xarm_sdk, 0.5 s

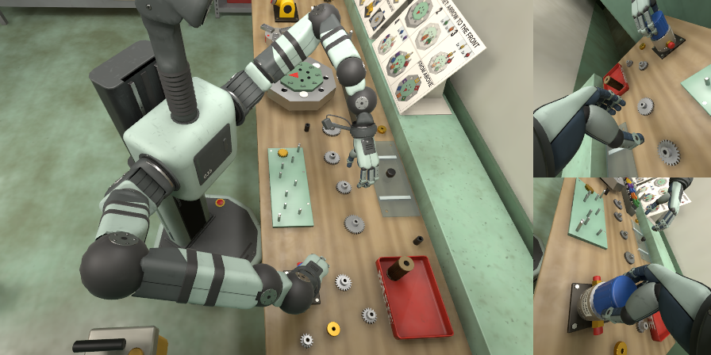R 484 -118 97, 0 -1 -100, 12 99 -1, 51, tips 13 8 105, 19 71 105, 3 72 105, -11 65 102. L 466 183 151, -1 0 -100, -78 63 0, 56, tips 12 -5 104, 17 -73 105, 3 -74 105, -10 -74 102. Base. Camera 504 -369 845, -28 49 -83, 84 54 4
right.set_servo_cartesian([484.0, -117.6, 97.3, -179.6, -0.2, 173.3])
right.set_gripper_position(537)
right.move_thumb(13.0, 8.0, 104.6)
right.move_index(18.5, 71.3, 105.3)
right.move_middle(2.8, 71.7, 105.0)
right.move_ring(-10.9, 65.2, 102.0)
left.set_servo_cartesian([465.8, 183.0, 151.2, 179.8, -0.5, -128.8])
left.set_gripper_position(591)
left.move_thumb(12.5, -4.9, 104.1)
left.move_index(17.5, -73.3, 105.4)
left.move_middle(3.2, -73.7, 105.4)
left.move_ring(-10.4, -74.1, 102.5)
base.move(0.0, 0.0, 0.0)

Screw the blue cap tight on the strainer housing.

right.set_servo_cartesian([486.2, -115.9, 95.6, -179.8, 0.2, 115.1])
right.set_gripper_position(382)
right.move_thumb(16.9, 53.3, 88.7)
right.move_index(17.1, 43.2, 99.4)
right.move_middle(3.4, 56.5, 102.0)
right.move_ring(-9.8, 62.2, 102.0)
left.set_servo_cartesian([466.2, 183.7, 150.6, 179.8, -0.6, -128.8])
left.set_gripper_position(594)
left.move_thumb(12.5, -4.6, 104.1)
left.move_index(17.4, -73.5, 105.4)
left.move_middle(3.2, -73.9, 105.4)
left.move_ring(-10.4, -74.3, 102.5)
base.move(0.1, 0.1, 0.0)
